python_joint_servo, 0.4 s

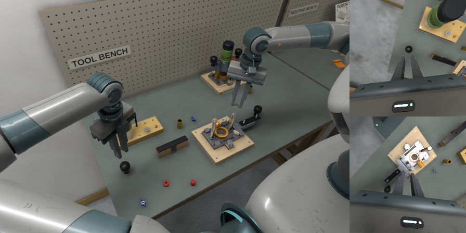R joints 101 52 -95 122 -80 86 -60, 500 -233 156, -2 7 -100, 77 64 3, 20. L joints 105 50 -101 122 98 -86 -83, 509 247 147, 0 1 -100, 45 -89 -1, 20. Torso joints 697. Base. Camera 38 309 761, 61 -34 -71, -49 -87 0
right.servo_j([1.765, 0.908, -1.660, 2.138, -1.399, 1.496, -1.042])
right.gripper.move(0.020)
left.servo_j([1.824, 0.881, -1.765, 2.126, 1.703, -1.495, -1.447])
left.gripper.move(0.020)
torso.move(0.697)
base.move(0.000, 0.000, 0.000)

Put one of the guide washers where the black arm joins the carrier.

right.servo_j([1.681, 1.000, -1.749, 2.229, -1.572, 1.461, -1.095])
right.gripper.move(0.000)
left.servo_j([1.818, 0.880, -1.769, 2.125, 1.696, -1.491, -1.447])
torso.move(0.700)
